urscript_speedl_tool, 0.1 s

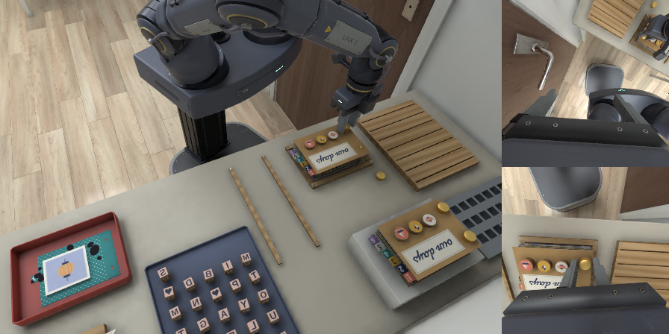R 248 604 578, 0 100 -1, 84 0 55, 28. L 301 313 882, 0 100 0, -70 0 -71, 110. Base. Camera 668, 0 81 59, 100 -1 0

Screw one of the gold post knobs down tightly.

speedl(in_tool([-0.003, 0.002, -0.002, 0.00, -0.02, -1.86]), a=5) # right
rq_move(190) # right
speedl(in_tool([0.000, 0.000, 0.000, 0.00, 0.00, 0.00]), a=5) # left
rq_move(0) # left
set_base([0.000, 0.000, 0.00])
